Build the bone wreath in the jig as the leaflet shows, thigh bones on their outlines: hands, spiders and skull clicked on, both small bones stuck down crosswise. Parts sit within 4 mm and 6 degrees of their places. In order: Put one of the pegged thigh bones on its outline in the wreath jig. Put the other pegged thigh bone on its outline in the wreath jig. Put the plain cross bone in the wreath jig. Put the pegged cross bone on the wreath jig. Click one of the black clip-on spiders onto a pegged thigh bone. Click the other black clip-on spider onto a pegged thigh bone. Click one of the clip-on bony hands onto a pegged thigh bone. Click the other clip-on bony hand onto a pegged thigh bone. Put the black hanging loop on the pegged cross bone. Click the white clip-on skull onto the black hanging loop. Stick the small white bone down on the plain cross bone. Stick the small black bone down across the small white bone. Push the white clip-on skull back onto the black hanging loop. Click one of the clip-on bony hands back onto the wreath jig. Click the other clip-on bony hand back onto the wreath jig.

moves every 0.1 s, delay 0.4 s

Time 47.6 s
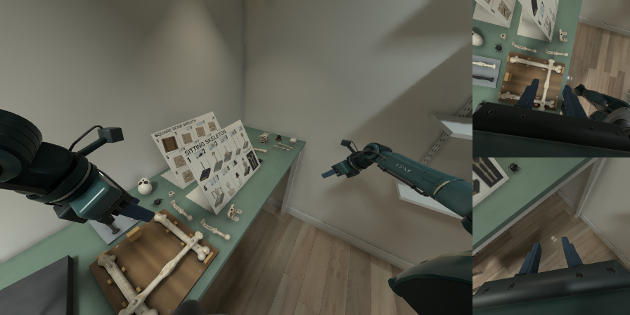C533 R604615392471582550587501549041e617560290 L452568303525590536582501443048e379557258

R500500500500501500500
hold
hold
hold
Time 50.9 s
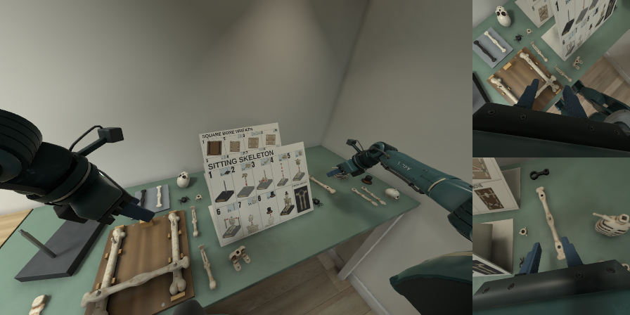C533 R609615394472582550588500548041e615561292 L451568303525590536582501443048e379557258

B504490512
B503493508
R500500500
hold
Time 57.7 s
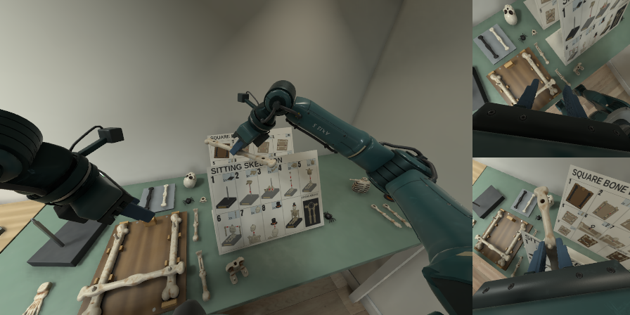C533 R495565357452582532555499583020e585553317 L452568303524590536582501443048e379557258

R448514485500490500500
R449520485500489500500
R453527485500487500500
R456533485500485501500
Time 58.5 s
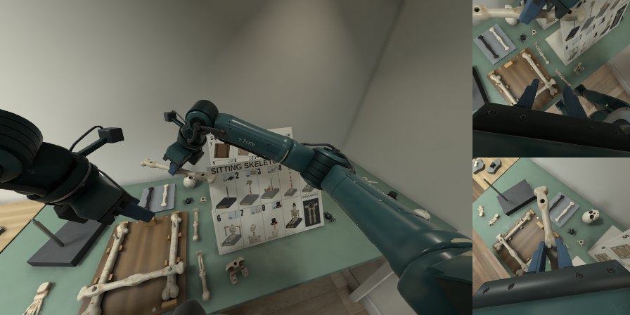C533 R449576344446582518531500595020e549556323 L452568303524590536582501443048e379557258

R468545487500482500500
R469545487500483500500
R474543490500486500500
R481539492500489500500
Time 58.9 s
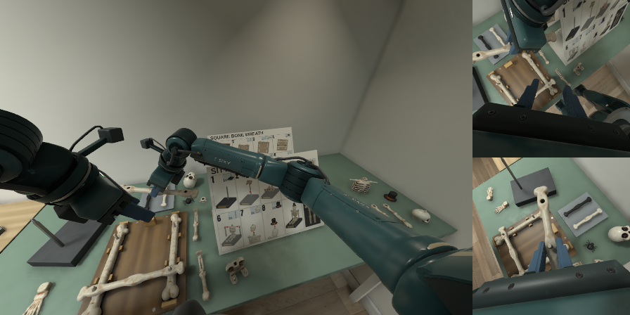C533 R433593337443582503506500600020e536563319 L452568303524590536582501443048e379557258

R490529496500493501500
R497520498
R500510500
R500504500
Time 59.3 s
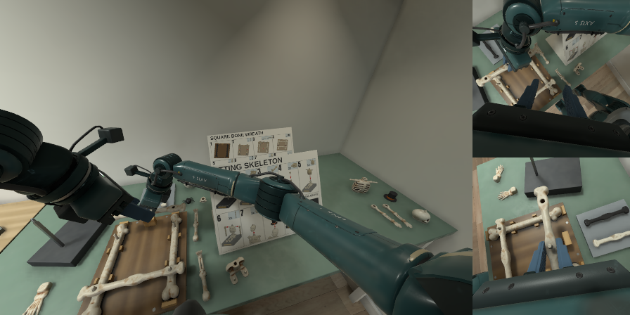C533 R420612332444582489481500598020e521569311 L452568303524590536582501443048e379557258

hold
hold
hold
R501505497
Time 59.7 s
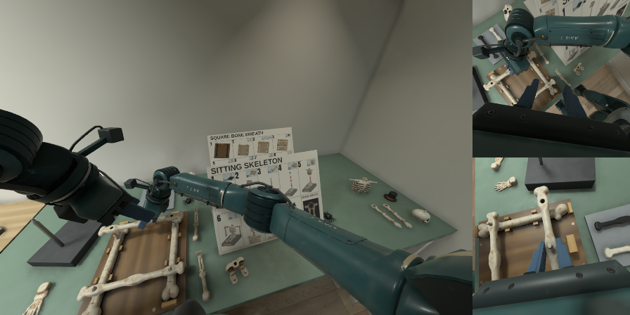C533 R417622331444582486475500597020e516571307 L452568303525590536582501443048e379557258

R501510495
R500510496
R500508499
R500510500
R500513500
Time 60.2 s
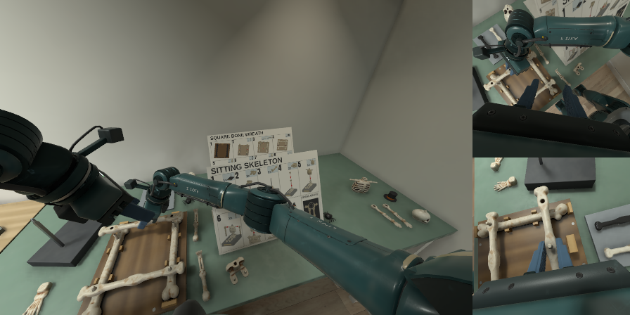C533 R417623330444582486475500597020e516572307 L452568303525590536582501443048e379557258

R500513500
R500511500
R500507500
hold
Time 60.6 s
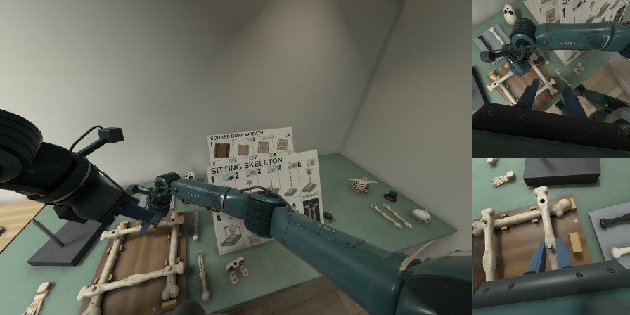C533 R417627329444582486475500597020e516574306 L452568303525590536582501443048e379557258

hold
R501500500500500499500
hold
R500501500500500500518
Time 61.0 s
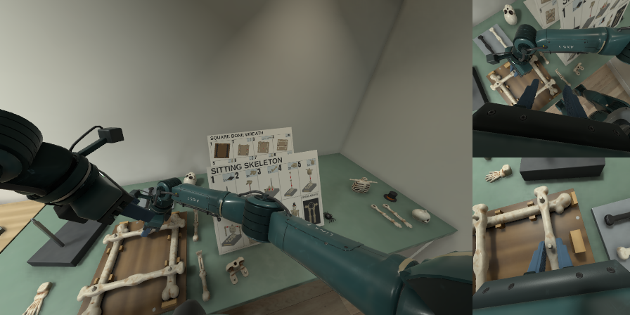C533 R417631329444582486475500597020e515575305 L452568303525590536582501443048e379557258

R500501500500500500500
R500500500
hold
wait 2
R500485500 L491510508500502500500
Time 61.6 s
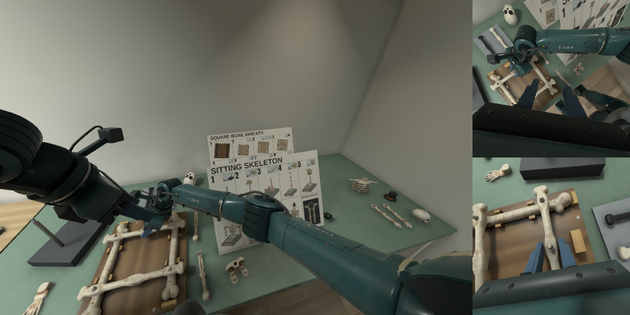C533 R417632329444582486475500597033e515575305 L452568303525590536582501443048e379557258

R502470500500501500500 L482520516500504500500
R513466498500504499500 L475527522500506500500
R527472494500507499500 L472530525500506500500
R541482490500511499500e553508519 L471532526500507500500
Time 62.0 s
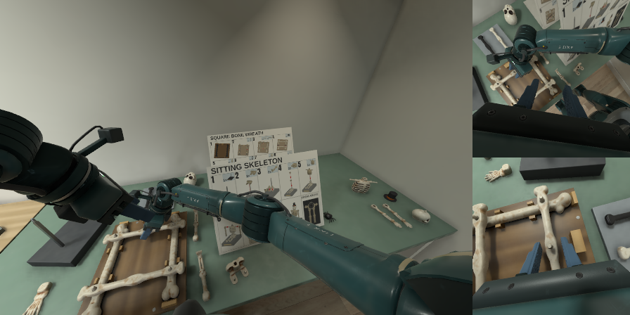C533 R417631329444582486475500597038e515575305 L451568303525590536582501442048e379557258

R549492487500513498500e557511513 L470533527500507500500
R553497486500514498500 L469533527500507500500
R554498486499514498500 L470533527500507500500
R555499486499514498500 L470533527500507500500
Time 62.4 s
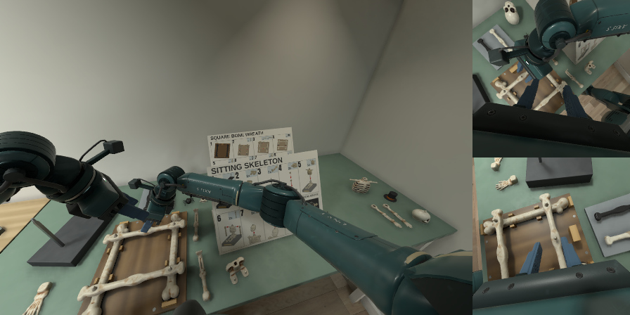C533 R425618328444582490483500598038e526573312 L440580313528590534577500436048e376562250

R554499486499514498500 L470533527500507500500
R554499486500514498500 L470533527500507500500
R555498486500514498500 L470532527500507500500
R555498488499515497500 L473529525501507501500
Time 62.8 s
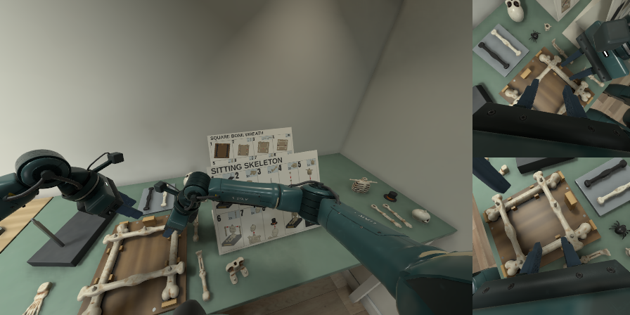C533 R448616322445584502503500600038e550577316 L427594325532590530569500428048e375567245

R556498490499515497500 L477525522501506501500
R557499493499515498500 L483518516500504500500
R557498497499515498503 L490511510500502500500
R557498500499514498500 L495505505
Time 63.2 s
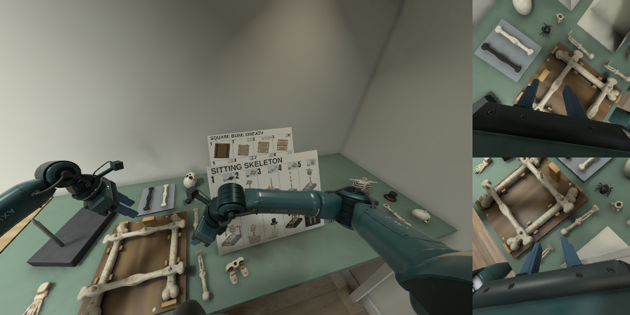C533 R472615316449585513524500597038e572578313 L414608337535590526561499421048e378571249

R557498503499514498500 L498502503
R558497507499514498500
R557497510499514498504
R557497511499514498500
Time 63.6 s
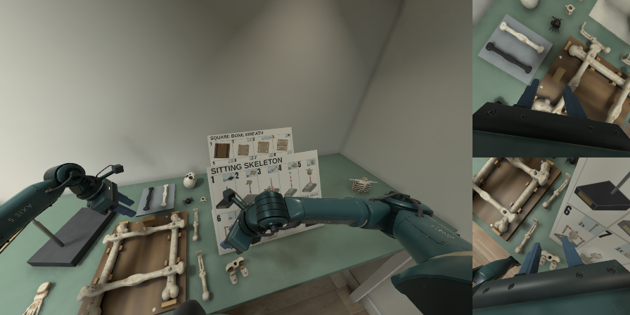C533 R496614313455587522545500589041e592576306 L407616343536590525557499418048e382572254

R557497511499515499500
R557496511499515499500
R556497511499514498503
R552497510499512498500 L500500500500501500500
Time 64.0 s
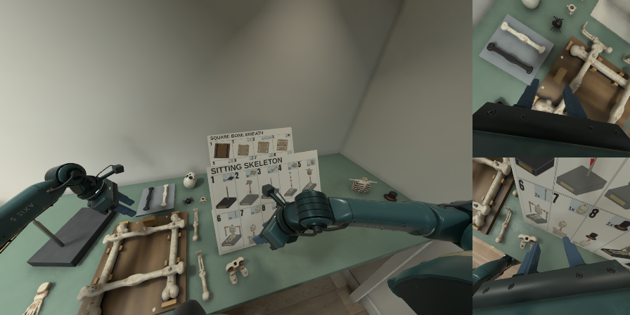C533 R520612317463588530563500578045e613566292 L407616343536590525557500418048e382572255

R546497509499511499500
R535498506499509499500 L500500500500500500500
R523499504499506499500
R511499502
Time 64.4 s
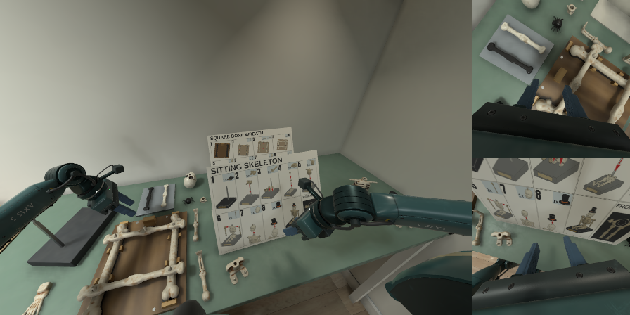C533 R544611322472589535578500563048e627549275 L407616343536590525557500418048e382572255

R504500501
hold
hold
hold
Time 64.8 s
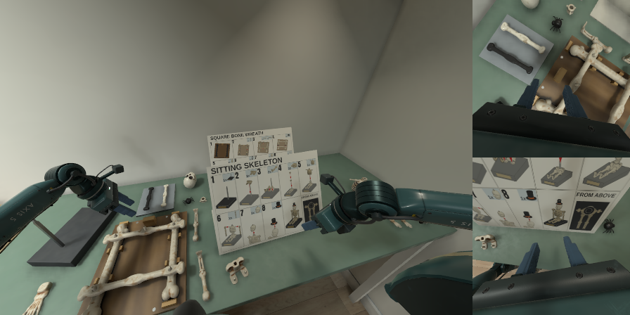C533 R557610324477590537584500554048e630538265 L407616343536590525557500418048e382572255

B501498500
B504493500
B507486500
B509480500
B511475500
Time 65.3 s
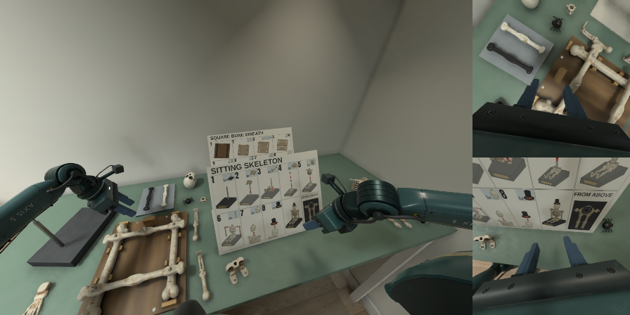C533 R558610325477590537584500554048e630538264 L407616343536590525557500418048e382572255

B513471500
L500500500 B515468500
B517466499
B517465499
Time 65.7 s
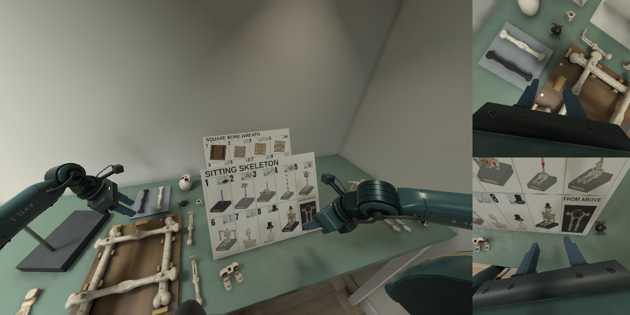C533 R558610324477590537584500554048e629538264 L407616343536590525557500418048e381572254

R500500500 B517465500
B516465500
B516467500
B514470500
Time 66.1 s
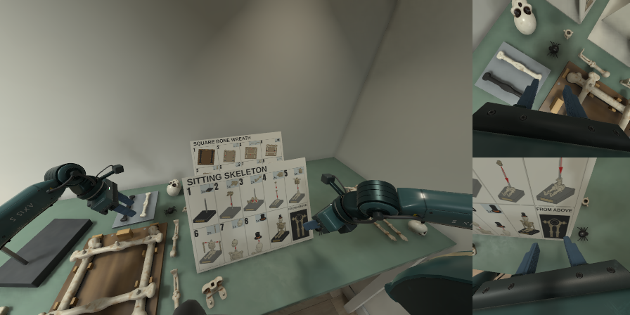C533 R558610325477590537584500554048e628538263 L407616343536590525557500418048e381572253

B513474500
B510478500
B508483500
B505488500
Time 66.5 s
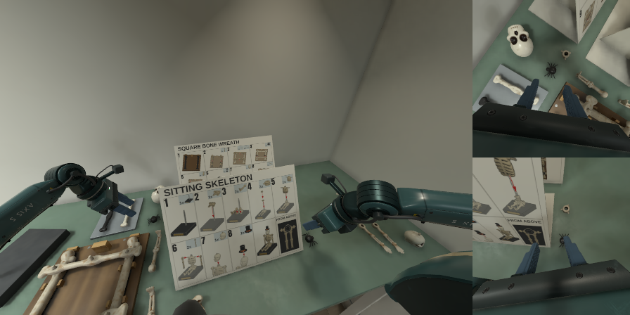C533 R558610324477590537584500554048e628538263 L407616343536590525557500418048e381572254

B503494500
hold
hold
hold
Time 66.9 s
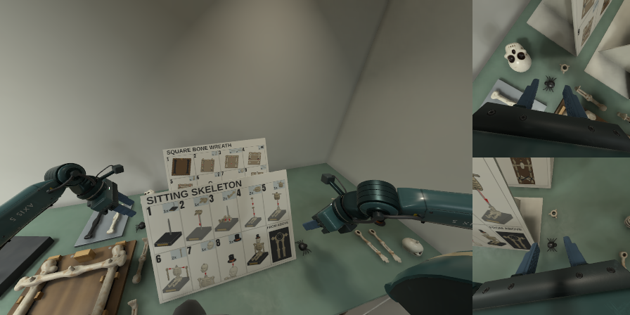C533 R558610324477590537584500554048e629538264 L407616343536590525557500418048e382572254

hold
R501511501 L501510500
R501522501 L501520500
R501527501 L501520501
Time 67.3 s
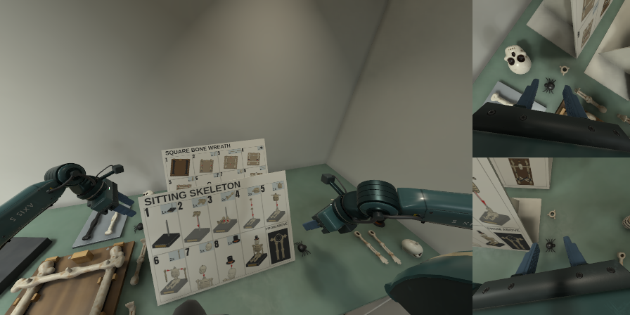C533 R558610324477590537584500554048e630538265 L407616343536590525557500418048e383572255

R501526501 L501513501
R502519501 L501507500
R501512500 L500504500
R501506500
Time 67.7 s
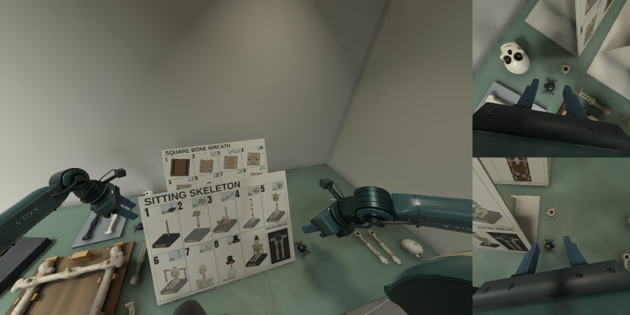C533 R558616325477590537584500554048e630539266 L407621343536590525557500418048e383574255

R500503500
hold
hold
hold
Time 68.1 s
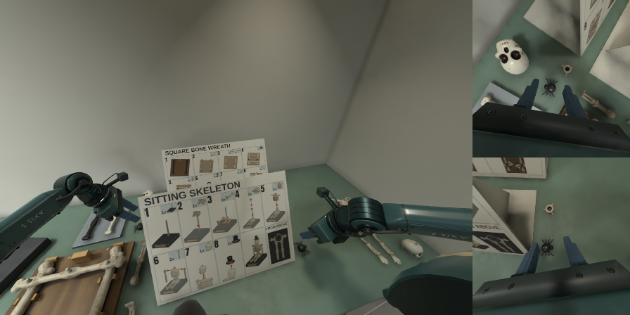C533 R558624325477590537584500554048e629543268 L408624344536590525557500418048e384575255

L501513498
L501526497500501500500
L501531497
L501527498500501500500
L500522499
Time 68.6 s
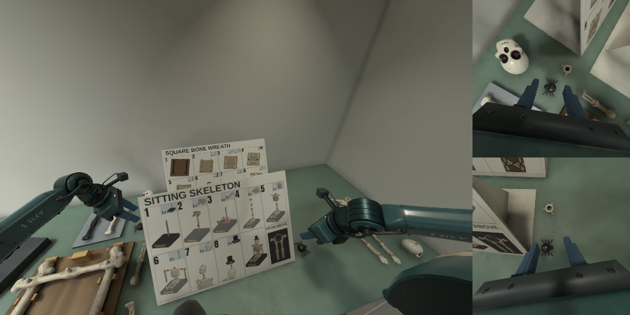C533 R558624325477590537584500554048e629543269 L408624344536590525557500418048e384575255

L500516500
L500509500
hold
L500500500
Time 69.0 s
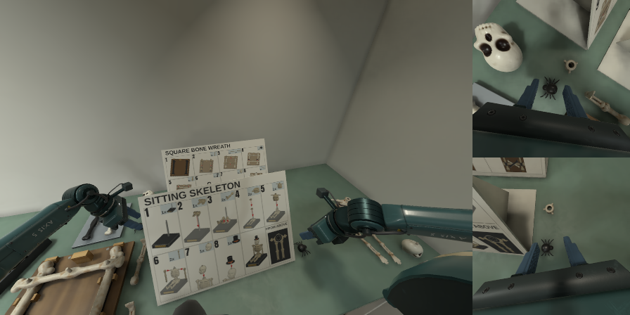C533 R558624325477590537584500554048e629543269 L408635343537590524556500417048e386579254

L500500500500500500460
L500500500500500500460
L500500500500500500460
L500500500500500500466
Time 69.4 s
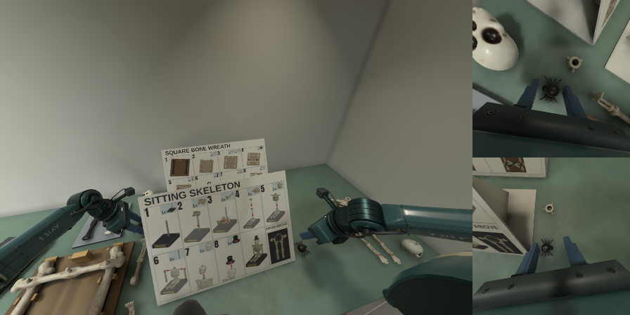C533 R558624325477590537584500554048e629543269 L408640343537590524556500417048e387581255

hold
hold
hold
hold
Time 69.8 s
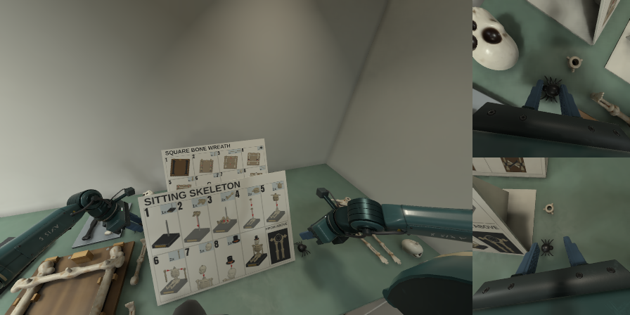C533 R558624325477590537584500554048e629543269 L408640343537590524556500417031e387581255

L500484500
L500469500500499500500
L498462496500495500500
L495465491500490500500
L492476486500486500500
L491488483500482500500
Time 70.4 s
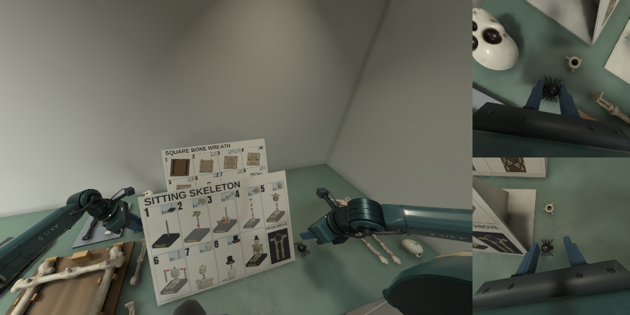C533 R558624325477590537584500554048e629543268 L408638342537590524556500417030e386580254

L491496482500481500500
L490498482500481500500
L490499482500481500500
L490498481500481500500
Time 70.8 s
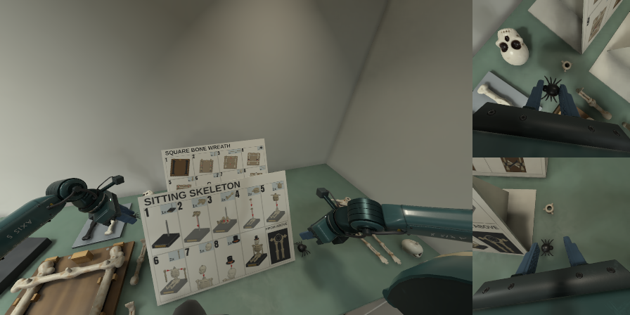C533 R558624325477590537584500554048e629543269 L406623339533590529566500425030e380575248

L490498481500481500500
L489498481500481500500
L489498481500481500500
L489498481500481500500
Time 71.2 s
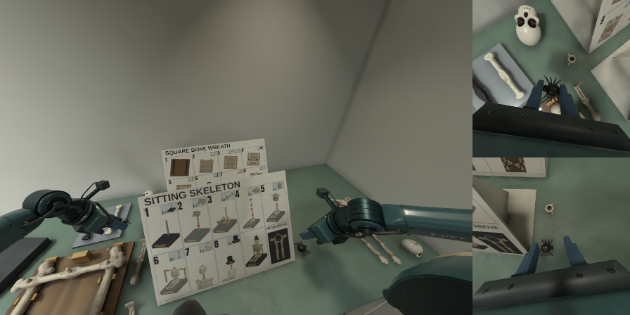C533 R558624325477590537584500554048e629543269 L402622331523590537585500447030e375573237

L490498481500480500500
L490498481500480500500
L489498481500481500500
L489498480500481500500
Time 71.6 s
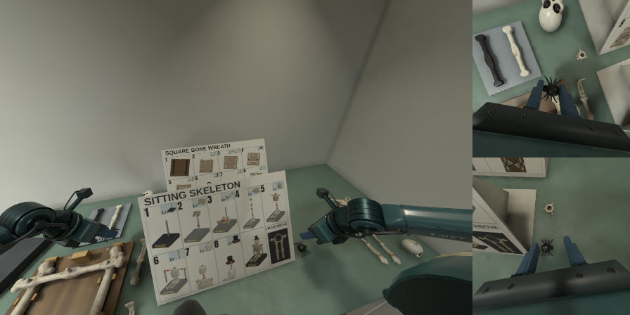C533 R558624325477590537584500554048e629543269 L397621323512590542596500473030e371569227

L489499479500481500500
L489498480500481500500
L490498480500481500500
L490498480500480500500
